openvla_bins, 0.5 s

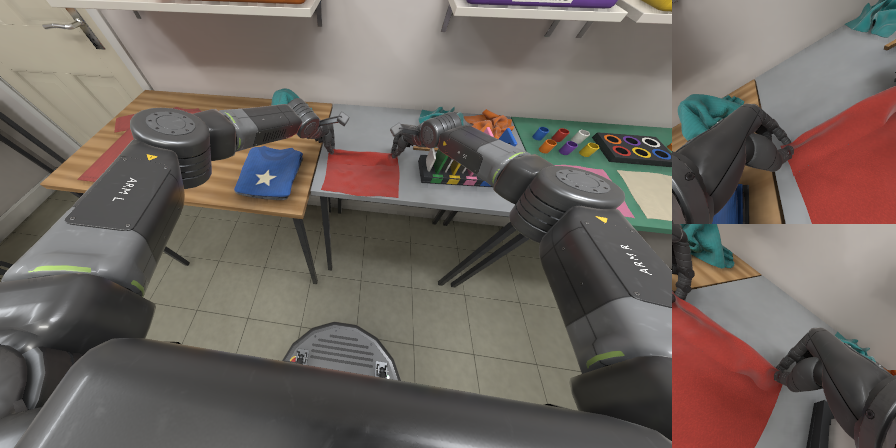R 198 -243 762, -18 41 89, -7 -91 41, 0, tips 15 38 125, 17 51 125, 6 45 63, -10 43 56, -22 42 51. L -15 -257 772, 22 50 84, -14 87 -48, 0, tips 16 -39 123, 17 -54 124, 7 -45 63, -10 -43 56, -22 -42 51. Base. Head 8 54. Camera 555, -1 -53 -85

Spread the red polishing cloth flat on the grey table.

125 141 108 115 127 129 0 128 128 128 128 128 128 128 128 128 128 128 128 128 128 128 126 136 109 122 128 128 0 128 128 128 128 128 128 128 128 128 128 128 128 128 128 128 128 128 128 128 128
